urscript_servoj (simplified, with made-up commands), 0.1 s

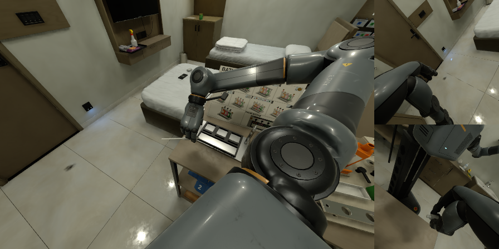R joints 93 109 -112 121 -43 73 73, 330 -250 159, -4 3 -100, -46 89 4, 0, tips 16 34 123, 24 56 125, 6 45 64, -14 43 56. L joints 2 83 36 125 86 -94 32, 460 394 364, 0 0 -100, -100 0 0, 96, tips 17 13 122, 29 -106 123, 6 -107 125, -18 -107 121. Torso joints 611. Base. Head -38 48. Camera 111 -48 564, 53 -41 -74, -62 -79 0
right: servoj([1.6191, 1.8964, -1.9606, 2.1126, -0.7436, 1.2774, 1.2736])
right: rq_move(255)
right: set_thumb([0.016, 0.034, 0.123])
right: set_index([0.024, 0.056, 0.125])
right: set_middle([0.006, 0.045, 0.064])
right: set_ring([-0.014, 0.043, 0.056])
left: servoj([0.0391, 1.4565, 0.6203, 2.1839, 1.4938, -1.6358, 0.5538])
left: rq_move(0)
left: set_thumb([0.017, 0.013, 0.122])
left: set_index([0.029, -0.106, 0.123])
left: set_middle([0.006, -0.107, 0.125])
left: set_ring([-0.018, -0.107, 0.121])
set_torso([0.611])
set_base([0.000, 0.000, 0.0000])
set_head([-0.6624, 0.8373])

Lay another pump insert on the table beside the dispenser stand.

right: set_thumb([0.020, 0.049, 0.118])
right: set_index([0.023, 0.041, 0.119])
right: set_middle([0.006, 0.044, 0.064])
right: set_ring([-0.013, 0.043, 0.056])
set_base([-0.001, 0.000, -0.0256])
